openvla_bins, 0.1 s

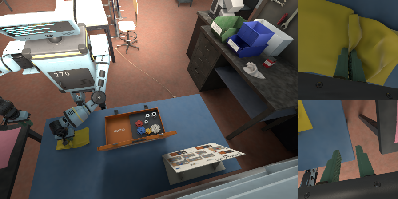R -814 165 900, -6 58 81, -97 15 -17, 29. L -589 298 1010, -5 58 81, -95 21 -22, 4. Base. Camera 1041, 5 -58 -81

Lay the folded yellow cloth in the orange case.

128 128 128 128 128 128 66 129 121 117 128 128 128 13 128 128 128
